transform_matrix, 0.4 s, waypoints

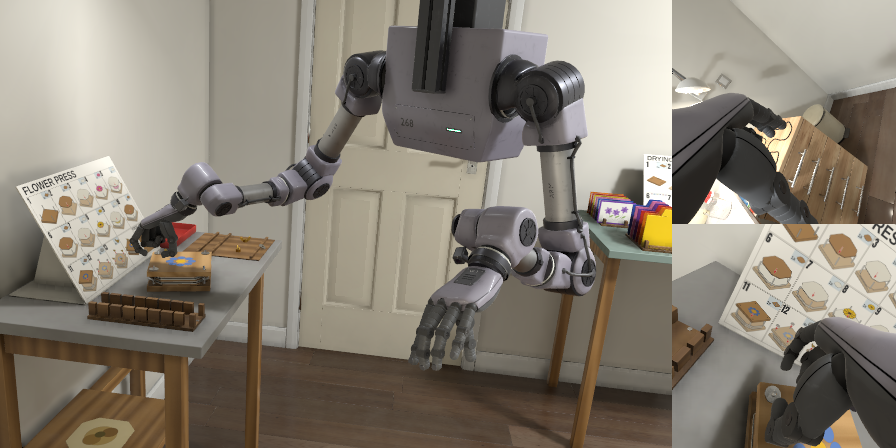R 434 -521 88, 9 5 -99, 56 -83 1, 19, tips 15 23 108, 23 70 110, 5 44 74, -11 40 66, -27 38 59. L 419 324 179, 23 18 -96, -97 9 -22, 96, tips 15 12 123, 26 -105 124, 5 -106 125, -16 -106 122, -40 -102 103. Base. Camera 1123 786 606, -68 -68 -28, -72 69 6
right matrix: 0.826 0.556 0.093 0.434 0.553 -0.831 0.052 -0.521 0.106 0.008 -0.994 0.088; gripper: 0.019; thumb: 0.015 0.023 0.108; index: 0.023 0.070 0.110; middle: 0.005 0.044 0.074; ring: -0.011 0.040 0.066; little: -0.027 0.038 0.059
left matrix: -0.045 -0.971 0.234 0.419 -0.980 0.088 0.176 0.324 -0.192 -0.222 -0.956 0.179; gripper: 0.096; thumb: 0.015 0.012 0.123; index: 0.026 -0.105 0.124; middle: 0.005 -0.106 0.125; ring: -0.016 -0.106 0.122; little: -0.040 -0.102 0.103
base: 0.000 0.000 0.000

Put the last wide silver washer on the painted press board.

right matrix: 0.826 0.556 0.093 0.434 0.553 -0.831 0.054 -0.520 0.107 0.007 -0.994 0.091; thumb: 0.015 0.022 0.108
left matrix: -0.045 -0.971 0.234 0.419 -0.980 0.088 0.177 0.324 -0.192 -0.222 -0.956 0.180
base: -0.001 0.000 -0.003
